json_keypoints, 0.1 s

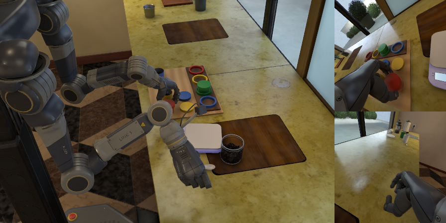R 500 -298 98, 41 5 -91, 9 -100 -1, 12, tips 17 28 106, 18 66 108, 6 43 75, -10 40 66, -21 39 59. L 451 138 49, 0 0 -100, -85 -53 0, 51, tips 14 -12 125, 24 -78 125, 6 -80 125, -10 -42 56, -22 -42 51. Base. Camera 332 -929 887, 8 77 -63, 99 -14 -5
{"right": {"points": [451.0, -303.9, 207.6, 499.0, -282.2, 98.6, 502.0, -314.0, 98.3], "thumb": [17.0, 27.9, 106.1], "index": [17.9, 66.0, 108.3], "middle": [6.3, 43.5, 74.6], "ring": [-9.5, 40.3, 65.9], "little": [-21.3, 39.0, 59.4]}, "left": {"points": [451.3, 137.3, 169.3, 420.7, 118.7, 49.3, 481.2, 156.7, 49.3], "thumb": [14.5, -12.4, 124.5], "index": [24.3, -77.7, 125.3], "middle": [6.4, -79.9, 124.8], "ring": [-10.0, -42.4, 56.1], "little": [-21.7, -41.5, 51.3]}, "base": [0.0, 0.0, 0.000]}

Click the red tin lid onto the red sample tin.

{"right": {"points": [451.4, -303.8, 207.7, 499.3, -282.2, 98.6, 502.3, -314.0, 98.3], "thumb": [17.4, 27.7, 106.2], "index": [18.1, 65.4, 108.2], "middle": [6.4, 43.0, 74.9], "ring": [-9.6, 40.5, 65.9], "little": [-20.7, 39.0, 59.0]}, "left": {"points": [451.6, 137.6, 166.8, 419.6, 118.6, 47.0, 481.6, 157.4, 46.6], "thumb": [14.5, -10.8, 124.5], "index": [24.3, -79.3, 125.3], "middle": [6.4, -81.4, 124.8], "ring": [-10.0, -41.4, 56.2], "little": [-21.0, -40.7, 52.0]}}
